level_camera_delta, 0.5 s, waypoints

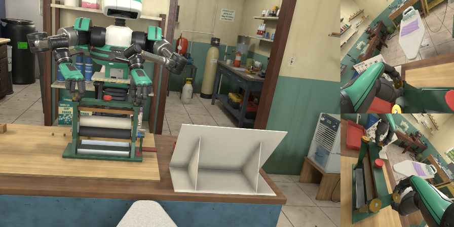R -347 352 1150, -2 100 -1, 80 1 -60, 19, tips 16 30 124, 24 64 125, 6 65 125, -10 40 61, -21 39 55. L -99 351 1179, 0 100 -1, -55 1 83, 19, tips 17 -30 124, 23 -63 125, 6 -64 125, -10 -40 62, -21 -40 56. Base. Camera 630, 4 31 95, 99 -12 0

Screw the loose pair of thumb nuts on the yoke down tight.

R501499499499621498485t500512497i499495499m500493498r500501497l500501497 L501501500501622500485t498487496i499507498m499507498r500499496l500499497 B500500500
